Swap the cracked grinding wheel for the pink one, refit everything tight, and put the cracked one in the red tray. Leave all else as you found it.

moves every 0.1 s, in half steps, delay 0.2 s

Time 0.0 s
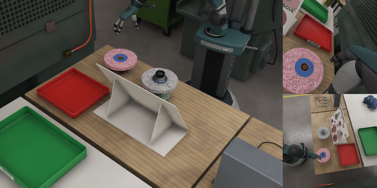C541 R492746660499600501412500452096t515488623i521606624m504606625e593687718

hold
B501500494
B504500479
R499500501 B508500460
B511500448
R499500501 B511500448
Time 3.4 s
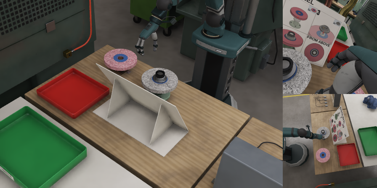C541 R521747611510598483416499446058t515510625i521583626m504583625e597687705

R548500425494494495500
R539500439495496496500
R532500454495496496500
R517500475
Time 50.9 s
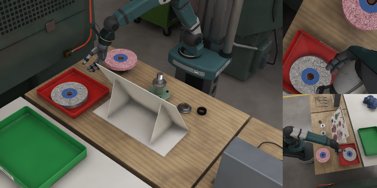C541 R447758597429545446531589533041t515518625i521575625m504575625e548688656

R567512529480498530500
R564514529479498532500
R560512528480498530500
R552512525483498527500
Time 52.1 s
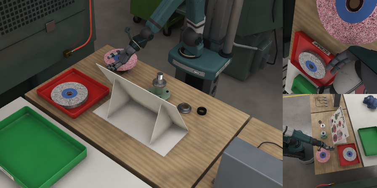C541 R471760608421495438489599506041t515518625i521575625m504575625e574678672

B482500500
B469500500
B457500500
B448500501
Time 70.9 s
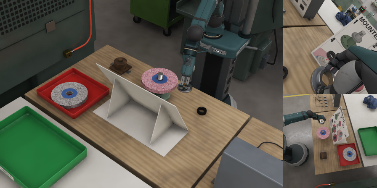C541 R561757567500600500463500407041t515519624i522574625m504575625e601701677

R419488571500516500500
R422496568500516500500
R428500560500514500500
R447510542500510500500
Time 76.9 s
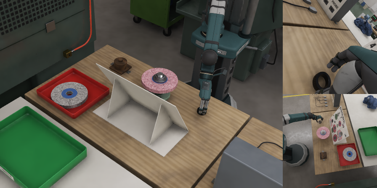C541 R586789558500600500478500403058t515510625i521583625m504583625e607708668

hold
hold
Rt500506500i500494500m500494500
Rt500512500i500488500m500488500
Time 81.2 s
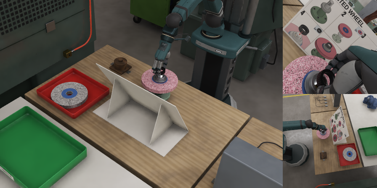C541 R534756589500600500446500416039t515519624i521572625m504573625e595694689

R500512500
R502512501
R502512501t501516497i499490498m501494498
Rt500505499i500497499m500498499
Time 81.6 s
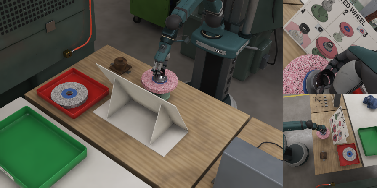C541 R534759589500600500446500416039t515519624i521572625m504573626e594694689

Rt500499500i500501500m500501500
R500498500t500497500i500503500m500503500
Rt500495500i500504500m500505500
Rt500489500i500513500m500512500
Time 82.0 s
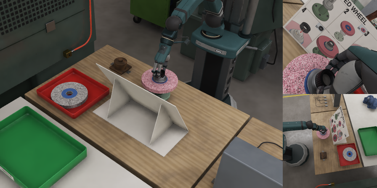C541 R534760589500600500446500416042t515517624i521574625m504574626e594694689

Rt500492500i500510500m500510500
Rt500496500m500506500
hold
hold
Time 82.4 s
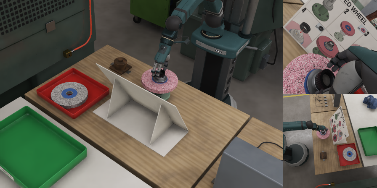C541 R534760589500600500446500416062t515508624i521585625m504585626e594694689

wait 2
R500504472500498500500
R497506446500496500500
R492508440500496500500
R485502452t500504500
R471502466t498509500
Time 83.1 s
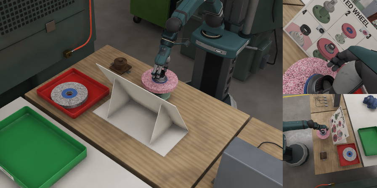C541 R534761584500600500447500415066t515504624i521585625m504586626e593698685

R459504477499502502500t495511500
R454502493499504502500t491511500
R456504510500506500500
R466504526500506500500t486501500
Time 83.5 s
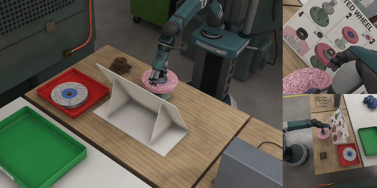C541 R530761576500600500447500415064t525507624i521585625m504586626e588706678

R481502536t489496500
R501502542499502502500t492493500
R518500538t497491500
R534500528500498500500t501491500
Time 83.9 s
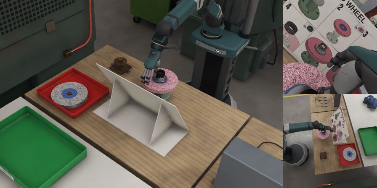C541 R522761581500600500443500418055t510516624i521585625m504586626e586704681

R544500515500496500500t505490501
R547500497501494498500t508492501
R541500482500494500500t512497501
R527500467500494500500t515503501
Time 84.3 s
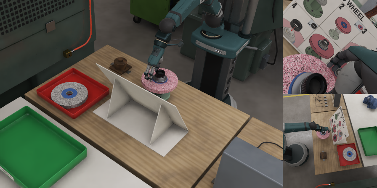C541 R529761586500600499444499417066t502505623i521585625m504586626e591698685

R512500460500496500500t514508501
R489502460t510510501
R471502466t504510500
R460500480500504500500t499509500
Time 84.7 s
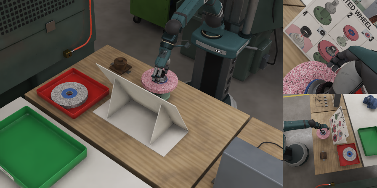C541 R534761581500600500448500415070t517501624i521585625m504586626e592700682

R455500495500506500500t496505500
R457500511500506500500
R464502525499506502500t492498501
R482504537499504502500t489494501
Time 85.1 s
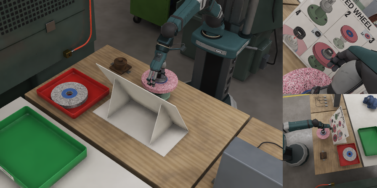C541 R528761576500600500446500416058t526512624i521585625m504586626e587707677

R499504543500502500500t488491500
R520504539t490486500
R534504531500498500500t495483500
R547502515500496500500t501484500
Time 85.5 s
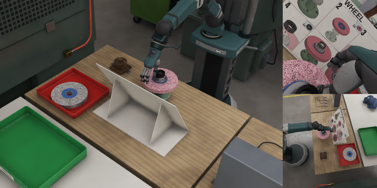C541 R522761582500600500443500418050t514520624i521585625m504586626e586705680

R550502499500494500500t507488500
R542502480500492500500t511495500
R530500470500494500500t513502501
R510500462500496500500t511505501
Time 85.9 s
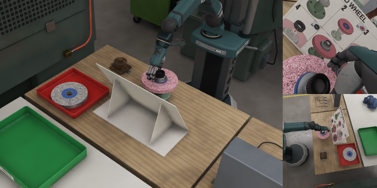C541 R530762586500600500445500416070t504500623i521585625m504586626e591698685

R490502461t507508501
R473502467500502500500t503509500
R461500478t499510500
R454502493500506500500t495511500
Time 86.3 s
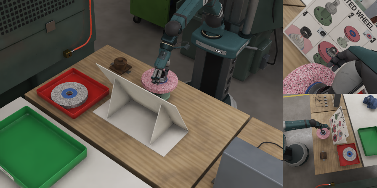C541 R533762579500600500448500414071t520499624i521585625m504586626e591702681

R456502510500506500500t491508500
R466502526499506502500t488503500
R481502536499504502500t489497501
R500504541t489493501
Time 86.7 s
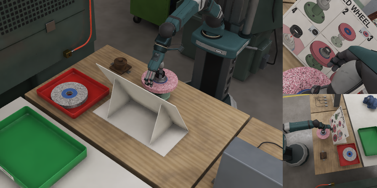C541 R524762577501600500444500417054t523516624i521585625m504586626e586708678

R518504541t492489501
R536504529t497486500
R547502515500496500500t502486500
R549500496500494500500t507489500
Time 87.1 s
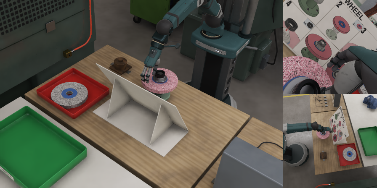C541 R524762585500600500443500418055t507516624i521585625m504586626e589701684

R544500481500492500500t511495501
R528500469500494500500t514501501
R510500459500496500500t513505501
R489502460t509508501
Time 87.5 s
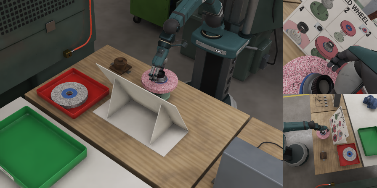C541 R532762585500600500446500416071t506499623i521585625m504586626e592698685

R473502467500502500500t503509500
R461500481500504500500t499510500
R454500493500506500500t496509500
R456500510500506500500t494506501
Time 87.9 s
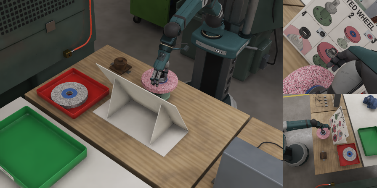C541 R532762577500600500448500415068t524502624i521585625m504586626e590704679

R466502526500506500500t492501501
R484502536t489497501
R500504541499502502500t487492500
R520504539t488488500
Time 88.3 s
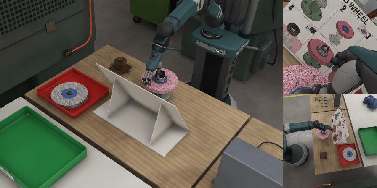C541 R523762579501600500443500418051t523519624i521585625m504586626e586707679

R536504532500498500500t494485500
R547502515500494500500t500484500
R548502501500494500500t506487500
R532500495500496500500t510494500
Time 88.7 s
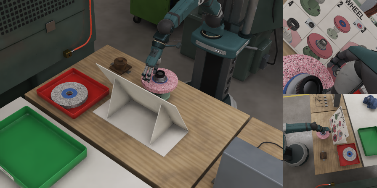C541 R525762585500600500443500418056t505514624i521585625m504586626e589701684

R513500497t513500501
Rt512503501
R500500500t510505501
R497500500t507507501
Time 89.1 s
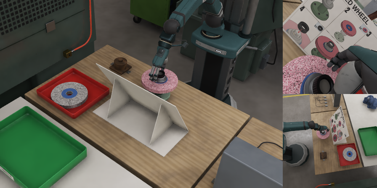C541 R532762585500600500446500416071t509500623i521585625m504586626e592698685

Rt505508500
R497500500t503510500
R497500516500502500500t502511500
R493498533500504500500t500512500
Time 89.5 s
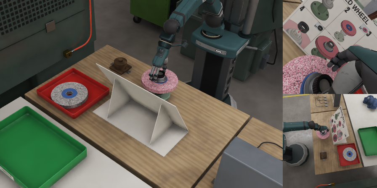C541 R532762586500600500446500416070t518501624i521585625m504586626e592698685

R469498532500508500500t498510500
R442498514500510500500t497507500
R435504485t497500501
R444502464500504500500t497497501
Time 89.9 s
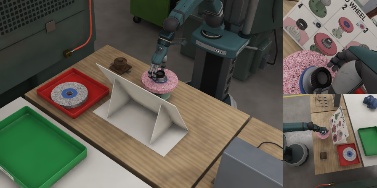C541 R529762590500600500443499418059t519511624i521585625m504586626e592696688

R483500468500500500500t498495500
R525500485500494500500
R547496502
R544498510499496502500
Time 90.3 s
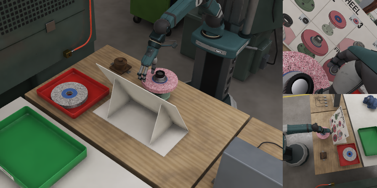C541 R520763585500600500441501419061t515510625i521585625m504586626e587703682

R539498503500496500500t507497501
R541498494500494500500t511497501
R542498483501494498500t515497501
R543498473501494498500t520499502
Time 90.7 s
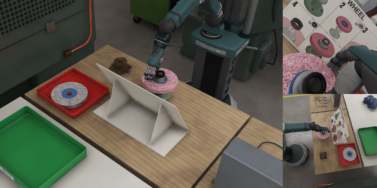C541 R528762586499600500445500417061t502509623i521585625m504586626e591699685

R541500482498496499500t522506502
R536502506498498499500t515510501
R509498533498502499500t500504500
R476496542500508500500t493501500
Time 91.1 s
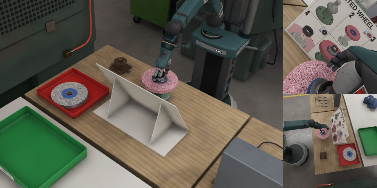C541 R536762582500600500449500414066t519505624i521585625m504586626e593698684

R467502530t492500500
R483500514
hold
hold
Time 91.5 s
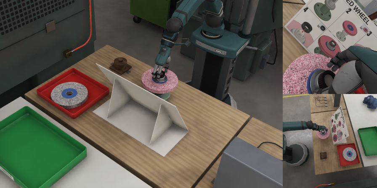C541 R534762589500600500446500416062t517509625i521585625m504586626e594695689

Rt499500500
hold
R500500500500498503500t500501500i500499500m501499500
R500500500502488507500t500513499i500491500m501495499
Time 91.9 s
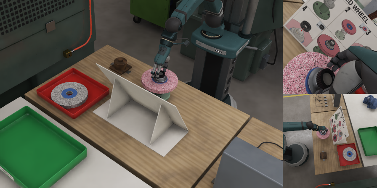C541 R534762589500600500446500416062t516509625i521585625m504586626e594695689

R503500500504480514500t500502500i500498500m500499500
R506500499506474518500t501517498i500488499m500493499
R504500501506472521500t500497500i500501500m500498500
R504500501506472521500
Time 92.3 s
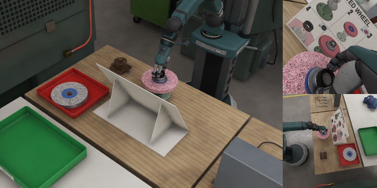C541 R534762589493600502454498411052t515515624i521580625m504583625e595694689

R503502500506472521500t499494500
R506502499506472521500
R504502501505472522500t499499500
R504500501507472523500
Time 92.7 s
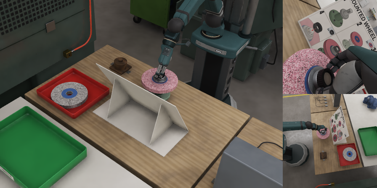C541 R534762589479598503471497404052t516513624i521580625m504581625e596693690

R504502501506474521500
R504502501506478518500
R504502501504482514500
R503500500502490510500
